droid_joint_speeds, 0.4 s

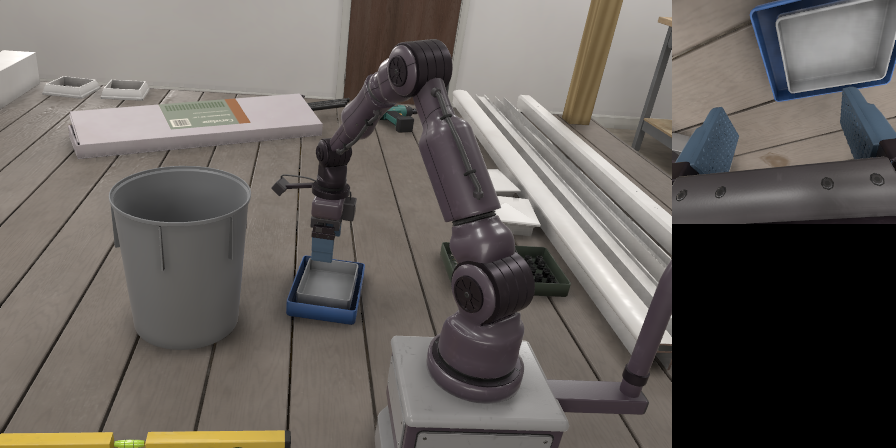R joints -32 34 -6 103 5 43 124, 370 193 165, 0 0 -100, 98 -18 0, 94. Camera -650 254 723, 89 -7 -45, -4 -100 8

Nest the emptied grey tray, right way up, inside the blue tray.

done
